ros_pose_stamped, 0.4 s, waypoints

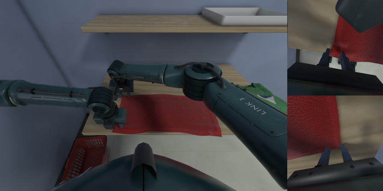R 554 104 814, 28 -1 -96, -1 100 -1, 34. L 366 119 815, 18 -1 -98, -1 -100 1, 34. Base. Head 0 45. Camera 111 0 1256, 71 0 -71, 0 -100 0
right_pose: {position: {x: 0.5537, y: 0.1040, z: 0.8141}, orientation: {x: -0.003, y: 0.990, z: -0.003, w: 0.143}}
right_gripper: {position: 0.0340}
left_pose: {position: {x: 0.3657, y: 0.1194, z: 0.8149}, orientation: {x: 0.996, y: -0.004, z: 0.089, w: 0.004}}
left_gripper: {position: 0.0336}
base: {forward: 0.0000, left: 0.0000, turn_left: 0.000}
head: {pan: 0.000, tilt: 0.786}

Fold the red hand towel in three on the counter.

right_pose: {position: {x: 0.5558, y: 0.1038, z: 0.8063}, orientation: {x: 0.002, y: 0.990, z: 0.001, w: 0.139}}
left_pose: {position: {x: 0.3619, y: 0.1108, z: 0.8056}, orientation: {x: 0.996, y: -0.008, z: 0.085, w: 0.005}}
base: {forward: 0.0001, left: 0.0000, turn_left: 0.000}
